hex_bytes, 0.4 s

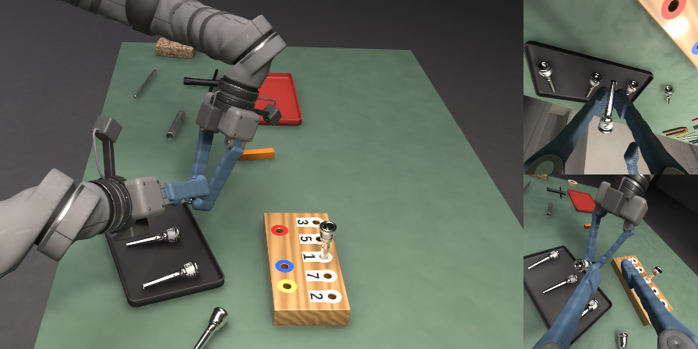R -78 540 762, 47 40 78, 84 -47 -27, 35. L -64 613 847, -29 91 -31, 53 -11 -84, 10. Camera 708, 3 55 83, 100 -6 0

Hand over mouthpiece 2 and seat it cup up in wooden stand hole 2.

7F27EB8697F8843794B8A81B9A773B7005DC68CFFD
